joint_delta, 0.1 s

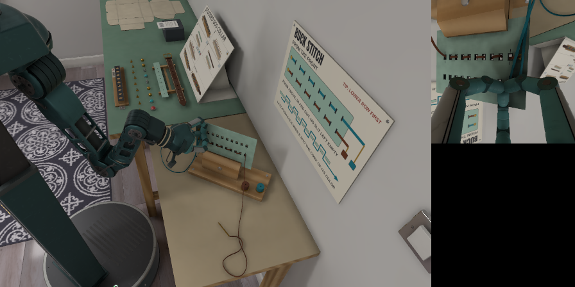R joints 71 16 138 14 -101 -94, 356 -346 188, 90 -13 -42, 31 85 42, 0, tips 0 -7 136, 8 5 137, -7 4 136. Torso joints 579. Base. Camera -194 -753 889, 56 37 -74, 59 -81 4

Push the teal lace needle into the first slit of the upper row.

R493505502495494504500t500505496i493496494m507496494 B500500500
